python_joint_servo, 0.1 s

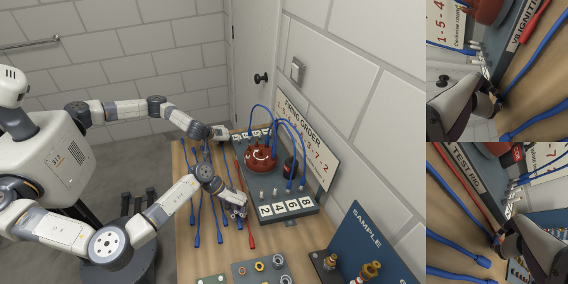R joints 78 16 -81 69 33 -81 38, 723 -125 840, 6 -46 -88, 99 13 0, 1, tips 15 36 124, 16 59 126, 7 44 64, -10 41 57, -21 41 52. L joints 71 34 -73 87 25 -97 44, 659 283 840, -9 53 -84, -98 -18 -1, 3, tips 15 -33 124, 16 -57 125, 7 -44 64, -10 -41 57, -22 -41 52. Torso joints 583. Base. Camera 722 -532 1580, -9 74 -67, 99 4 -10
right.servo_j([1.362, 0.284, -1.412, 1.208, 0.576, -1.412, 0.665])
right.gripper.move(0.001)
right.move_thumb(0.015, 0.036, 0.124)
right.move_index(0.016, 0.059, 0.126)
right.move_middle(0.007, 0.044, 0.064)
right.move_ring(-0.010, 0.041, 0.057)
right.move_little(-0.021, 0.041, 0.052)
left.servo_j([1.233, 0.602, -1.277, 1.511, 0.440, -1.686, 0.762])
left.gripper.move(0.003)
left.move_thumb(0.015, -0.033, 0.124)
left.move_index(0.016, -0.057, 0.125)
left.move_middle(0.007, -0.044, 0.064)
left.move_ring(-0.010, -0.041, 0.057)
left.move_little(-0.022, -0.041, 0.052)
torso.move(0.583)
base.move(0.000, 0.000, 0.000)

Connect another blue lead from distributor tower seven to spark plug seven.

right.servo_j([1.355, 0.347, -1.331, 1.258, 0.645, -1.368, 0.670])
right.gripper.move(0.000)
right.move_thumb(0.018, 0.056, 0.116)
right.move_index(0.020, 0.037, 0.117)
right.move_middle(0.007, 0.045, 0.062)
right.move_ring(-0.010, 0.041, 0.056)
left.servo_j([1.199, 0.679, -1.204, 1.609, 0.452, -1.624, 0.847])
left.gripper.move(0.000)
left.move_thumb(0.017, -0.049, 0.119)
left.move_index(0.019, -0.042, 0.119)
left.move_middle(0.007, -0.045, 0.063)
left.move_ring(-0.010, -0.042, 0.056)
left.move_little(-0.022, -0.042, 0.051)
